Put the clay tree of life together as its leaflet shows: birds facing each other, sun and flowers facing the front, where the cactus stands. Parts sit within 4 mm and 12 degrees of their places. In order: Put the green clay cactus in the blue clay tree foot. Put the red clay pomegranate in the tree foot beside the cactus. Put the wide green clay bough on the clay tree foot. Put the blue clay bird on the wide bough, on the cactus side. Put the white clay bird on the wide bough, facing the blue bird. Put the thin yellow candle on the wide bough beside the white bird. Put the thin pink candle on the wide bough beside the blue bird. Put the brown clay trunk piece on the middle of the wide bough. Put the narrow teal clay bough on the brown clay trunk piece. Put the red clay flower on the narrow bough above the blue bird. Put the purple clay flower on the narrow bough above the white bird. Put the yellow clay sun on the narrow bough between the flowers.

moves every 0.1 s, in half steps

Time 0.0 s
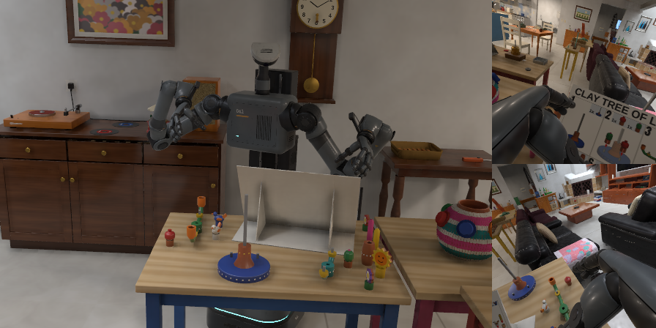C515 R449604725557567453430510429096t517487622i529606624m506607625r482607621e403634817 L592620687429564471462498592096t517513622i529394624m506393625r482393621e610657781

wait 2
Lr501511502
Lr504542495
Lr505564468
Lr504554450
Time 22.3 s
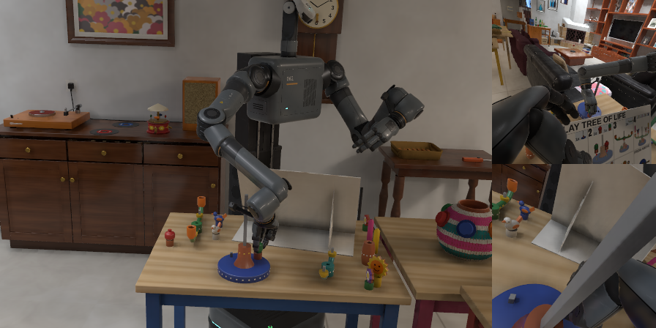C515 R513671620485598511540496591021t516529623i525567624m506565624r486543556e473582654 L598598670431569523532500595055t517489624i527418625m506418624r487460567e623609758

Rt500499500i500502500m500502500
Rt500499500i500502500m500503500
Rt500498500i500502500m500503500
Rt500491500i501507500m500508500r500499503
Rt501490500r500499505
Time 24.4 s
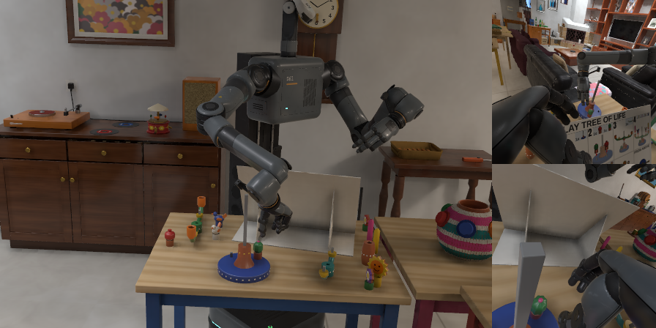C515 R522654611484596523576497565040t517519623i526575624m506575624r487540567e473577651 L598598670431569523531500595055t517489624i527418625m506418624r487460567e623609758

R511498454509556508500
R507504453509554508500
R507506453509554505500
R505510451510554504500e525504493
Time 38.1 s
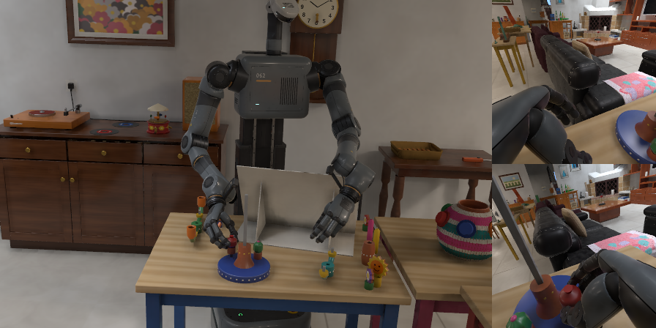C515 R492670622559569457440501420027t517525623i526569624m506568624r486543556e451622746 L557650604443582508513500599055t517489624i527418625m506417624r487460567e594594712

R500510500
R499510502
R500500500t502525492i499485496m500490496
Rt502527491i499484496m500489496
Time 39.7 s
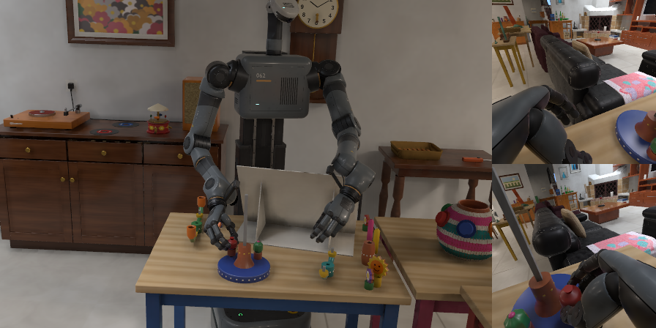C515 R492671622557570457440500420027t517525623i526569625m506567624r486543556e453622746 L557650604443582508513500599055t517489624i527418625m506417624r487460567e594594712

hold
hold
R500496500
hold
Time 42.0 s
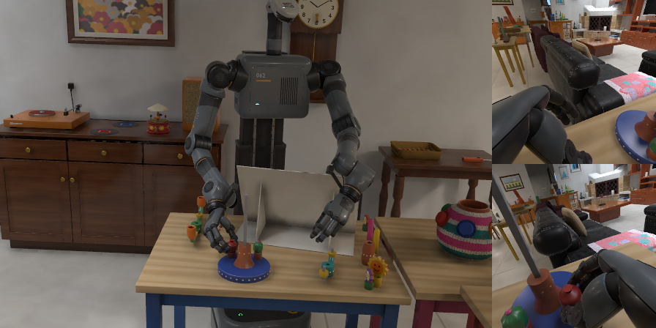C515 R492673622559568457440501420027t518525623i526569625m506567624r486543556e454623746 L557650604443582508513500599055t517489624i527418625m506417624r487460567e594594712

hold
R501500498500500500500
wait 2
R500502500
R500500500
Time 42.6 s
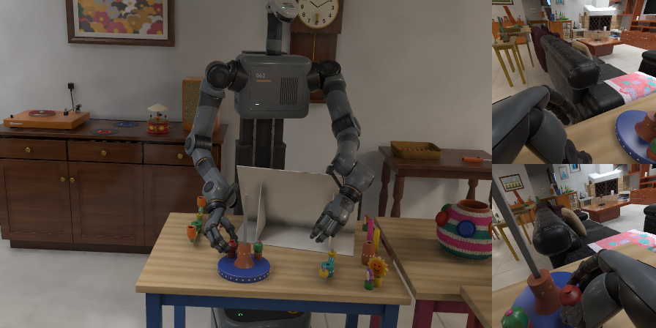C515 R492673622559568456440501420027t517525623i526569625m506567624r486543556e455623746 L557650604443582508513500599055t517489624i527418625m506417624r487460567e594594712

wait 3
Rt500525492m500491497
Rt500512497i500493498m500496499
Rt501500500i500501500m500499500
Rt500499500m500501500
Rt500499500i500502500m500502500
Rt500499500i500502500m500503500
Rt500497500i500503500m500503500
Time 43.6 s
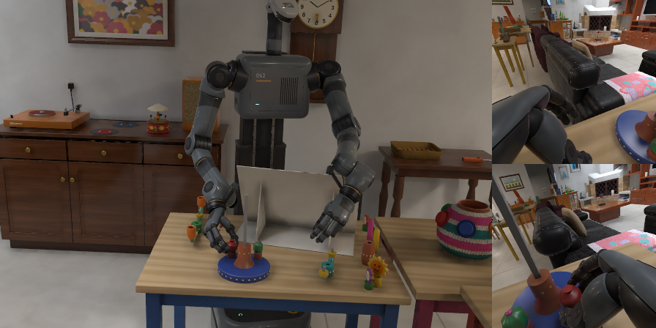C515 R492673622559568457440501420032t518522623i526572625m506570624r486543556e454623746 L557650604443582508513500599055t517489624i527418625m506417624r487460567e594594712

Rt499491500i501507500m500509500r500498504
Rt499493500i501505500m500507500r500497506
Rr500498507
Rt500499500r500499506
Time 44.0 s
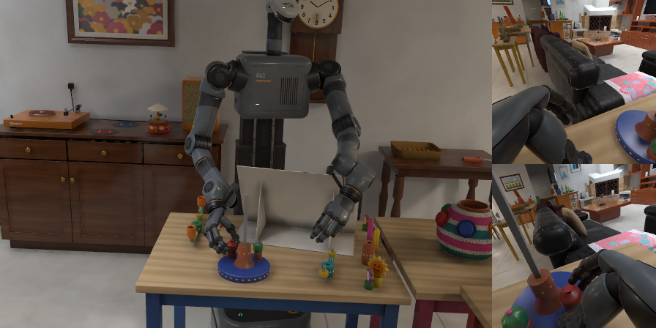C515 R492673622559568457440501420046t517515623i526577625m506577624r487541562e454623746 L557650604443582508513500599055t517489624i527418625m506417624r487460567e594594712

Rr500500505
hold
hold
R492494506502500501500 L498492511
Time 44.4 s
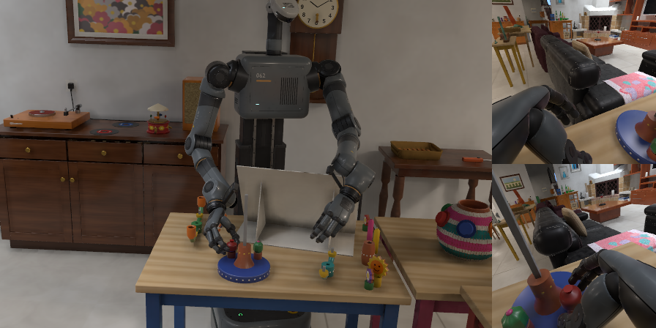C515 R492673622559568457440501420046t517515623i526577625m506577624r487541566e454623746 L557650604443582508513500599055t517489624i527418625m506417624r487460567e594594712

R483482514i500501500m500501500 L495482524
R471456525502504501500 L492468543
R460428534503508503500t500499500i500502500m500502500 L487454558
R449412543508516507500e448480539 L486450568
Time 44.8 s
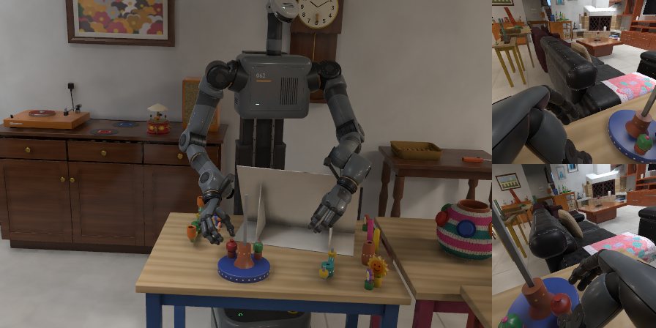C515 R486664627556570456438501422047t517515623i526578625m506578624r487541566e447621752 L555644612444582508513500599055t517489624i527418625m506417624r487460567e601602721

R441410552511524512500t500497500i500503500m500503500e459482544 L485450566
R440434572512528513500i500502500e479486561 L488462550
R443466593514530512500t500497500i500502500e494486580 L494476532
R450494610514530512500i500502500m500502500e508486592 L497490516
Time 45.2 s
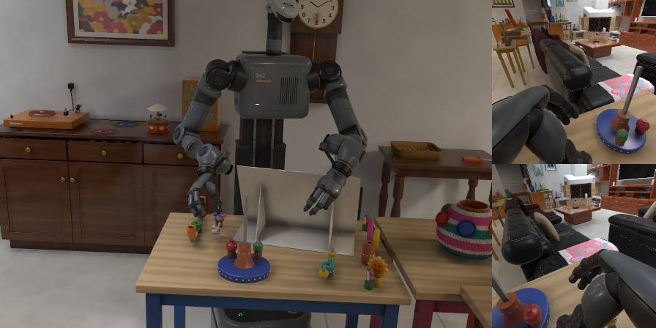C515 R473651642541578453424501435052t517513623i527581625m506581624r487541566e441617765 L553635623444582507513500599055t517489624i527418625m506417624r487460567e606608731

R457510617515530513500t500498500i500502500m500502500e517482597
R463522619516530512500t500498500i500502500m500502500e525478593
R467528617516530509500t500498500i500502500m500502500e529472591
R470534617516532509500t500497500i500502500m500502500e532468586
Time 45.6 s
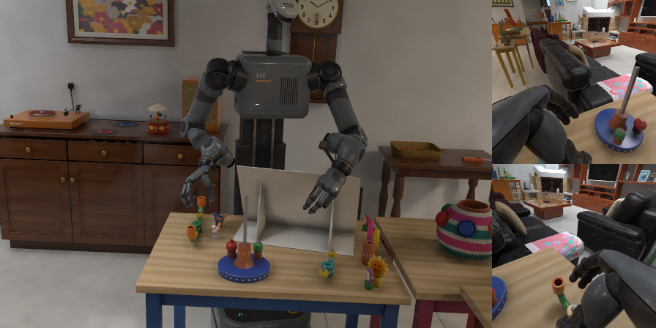C515 R464654667525586455411501454056t517510623i527583625m506583624r487541566e446612785 L553635624443582508514500599055t517489624i527418625m506417624r487460567e606608731

R471536615516530509500i500502500m500502500e533466578
R475540605516528506500t500497500i500502500m500502500e532468567
R479542588515524505500i500502500m500502500e528474550
R488542556510518504500e522488524
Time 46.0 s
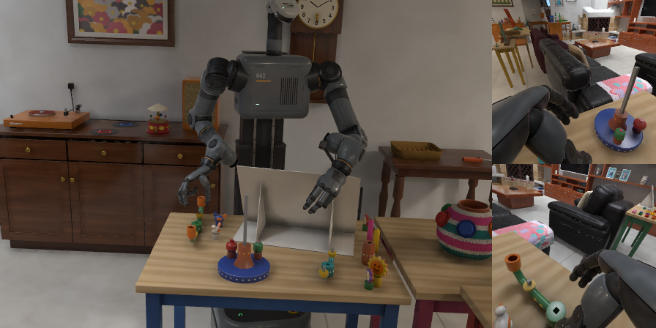C515 R458662689512591461404500473062t517508623i527585625m506586624r487541566e452605800 L553635624443582508514500599055t517489624i527418625m506417624r487460567e606608731

R495536524509514502500
R498522506
hold
hold
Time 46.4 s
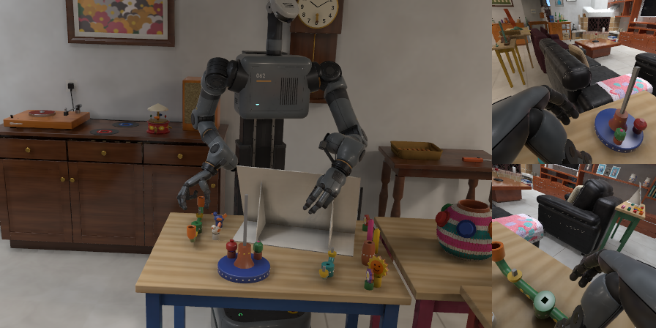C515 R457667692508593463402500479063t517507623i527586625m506586624r487541566e454606800 L553635624443582508514500599055t517489624i527418625m506417624r487460567e606608731

hold
R502512491
R504526483
R507536474
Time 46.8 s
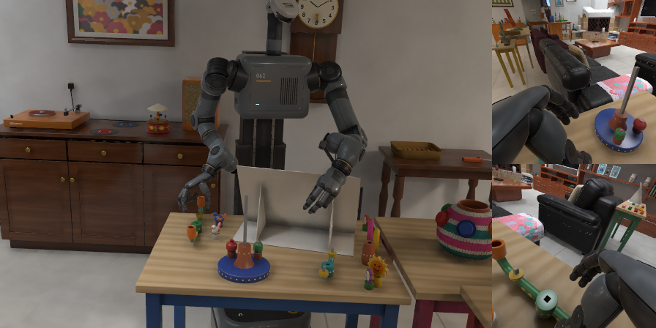C515 R458670691508593463402500478063t517507623i527586625m506586624r487541566e455608798 L553635624443582508514500599055t517489624i527418625m506417624r487460567e606608731

R508542472t500503500i500498500m500497500
R508540472t500506500m500498500
R505536476t500503500
R504532480t500504500i500498500m500498500e499516473
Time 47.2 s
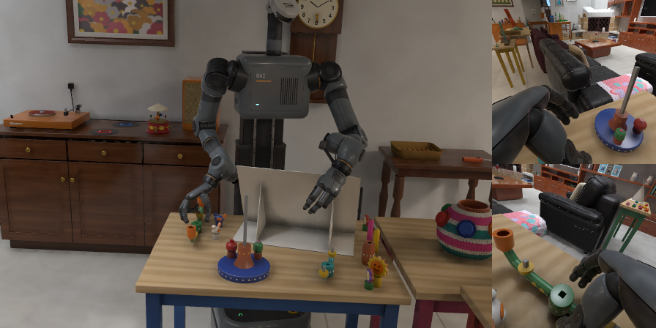C515 R459678685508593463402500479057t517511623i527584625m506584624r487541566e457613792 L553635624443582508514500599055t517489624i527418625m506417624r487460567e606608731

R504526483t501512499i500493499m500493499r500500498e498512477
R504516490t500502500i500499500m500499500r500499500e499506486
Rt501509500i500495500m500495500r500500499
Rt500494501i500502501m500502501r500500501
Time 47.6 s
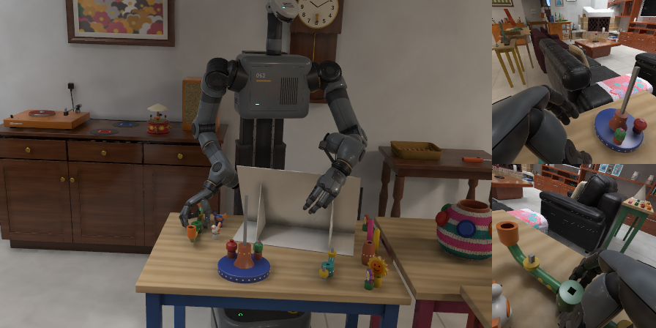C515 R460682683508593463402500478048t517517623i527581625m506581624r487540566e457614788 L553635624443582508514500599055t517489624i527418625m506417624r487460567e606608731

Rt500495500i500501500r500500501
Rt499500500i500497500m500498500
Rt500509500i499491500m500491500
Rt500512500i499488500m500488500
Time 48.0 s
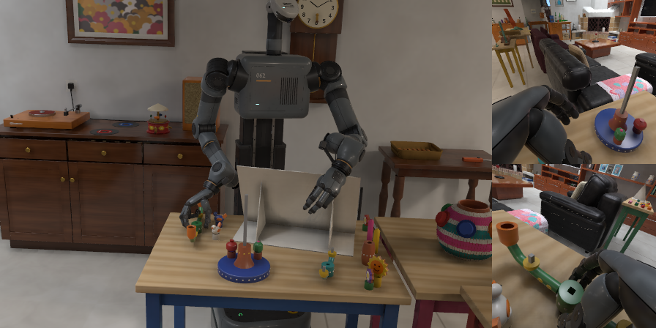C515 R460682683508593463402500478045t517517624i526577625m506578624r487540567e456614788 L553635624443582508514500599055t517489624i527418625m506417624r487460567e606608731

Rt500510500i499489500m500488500
Rt500504499i500498499m500500499r500500499
Rt502517495i499492497m500497497r500500497
Rt502522493i499490497m500495497
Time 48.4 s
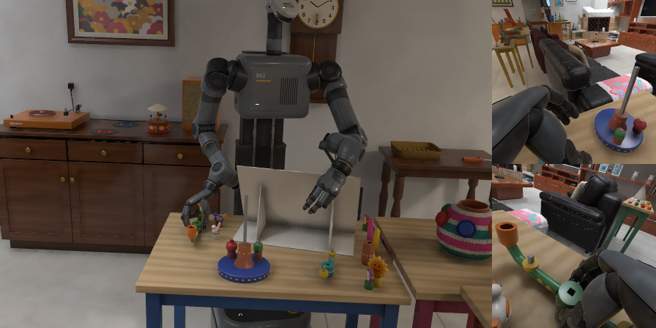C515 R460682683508593464402500478034t517523624i526574625m506572624r487540566e456614788 L553635624443582508514500599055t517489624i527418625m506417624r487460567e606608731

Rr500500497
Rt502522494i499484497m500490498r500500497 L500498500
Rt503521494r500500497
Rr500500497
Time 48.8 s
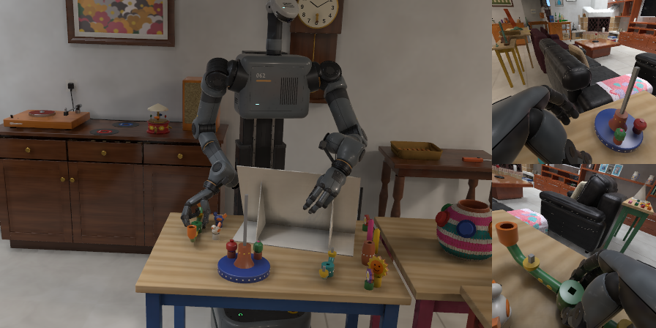C515 R460682683508593464402500478032t516524623i526574625m506571624r487540562e457614788 L553635624443582508514500599055t517489624i527418625m506417624r487460567e606608731

Rr500500497
hold
R500496500r500501497
R500484500
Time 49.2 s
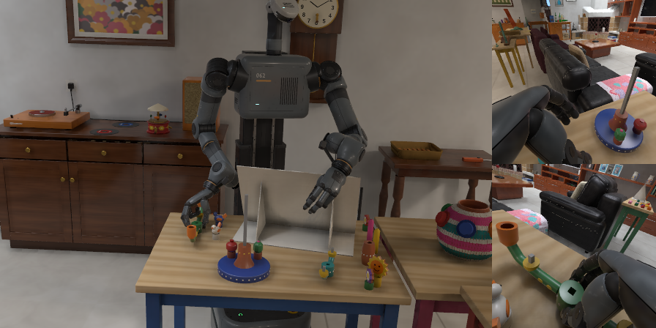C515 R460682683508593464402500478032t516524623i526574625m506571624r487540559e457614788 L553635624443582508514500599055t517489624i527418625m506417624r487460567e606608731

R500464500
R504438493500488500500
R509416484499476502500t504526492i499483496m500489496r500501499e467486511
R518402468499464502500t504529491i498482496m500488496e451488495
